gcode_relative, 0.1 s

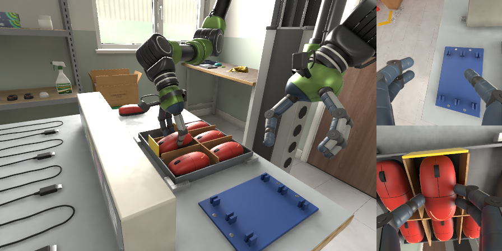R 548 127 60, -12 -3 -99, 1 -100 3, 43, tips 0 -30 144, 12 29 146, -12 31 146. L 470 425 173, 58 30 -76, 10 -95 -30, 79, tips 0 49 146, 12 -48 146, -12 -48 147. Camera 791 585 333, -49 -77 -41, -85 52 4

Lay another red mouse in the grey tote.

T1 G91 G1 X-0.1 Y0.0 Z-1.5 A0.0 B0.0 C0.0 S28.6
T2 G91 G1 X0.0 Y0.0 Z0.0 A0.0 B0.0 C0.0 S80.0
